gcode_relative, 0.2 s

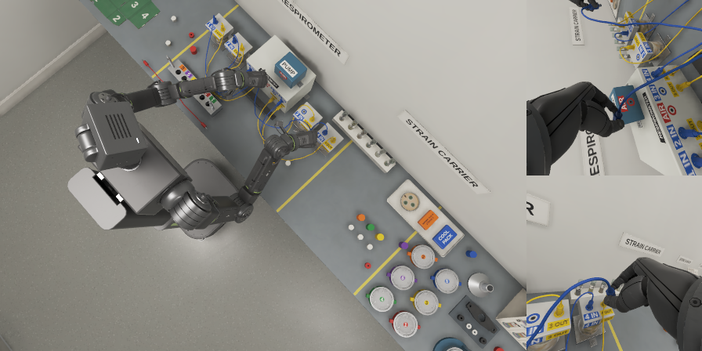R 586 -265 262, 52 8 -85, 68 -64 36, 3, tips 12 28 105, 13 50 106, 6 38 53, -9 36 47, -18 35 43. L 602 41 264, 64 34 -69, -48 88 -1, 2, tips 13 -30 104, 14 -51 106, 6 -38 53, -8 -36 47, -19 -35 43. Base. Camera 216 -377 1428, 9 10 -99, 73 -69 0

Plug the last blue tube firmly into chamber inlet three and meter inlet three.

T1 G91 G1 X18.1 Y30.6 Z-3.1 A7.0 B-0.5 C-2.7 S0.0
T2 G91 G1 X-1.0 Y-10.5 Z-21.7 A0.3 B0.7 C-6.9 S0.0
